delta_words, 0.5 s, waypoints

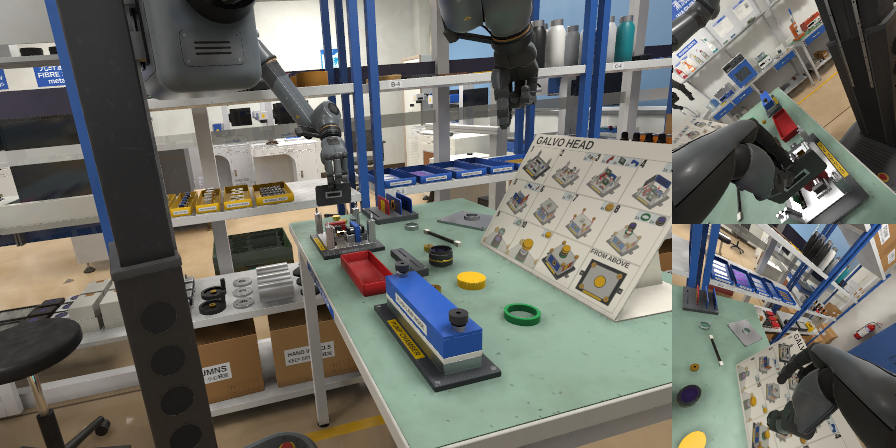R 320 55 809, 0 100 -1, 58 1 81, 23, tips 17 19 124, 26 73 125, 6 44 75, -13 40 67. L -28 216 1167, 0 100 -7, -20 7 98, 0, tips 17 -41 123, 24 -55 124, 6 -54 124, -14 -43 57. Base. Camera 377, -2 28 96, 100 8 0

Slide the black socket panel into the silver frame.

R down 1 tipaway 0 close 1t500500500i500500500m500500499r500500500 L right 1 down 2 tipaway 0t504471486i499516493m500513493r500500500 B500500500
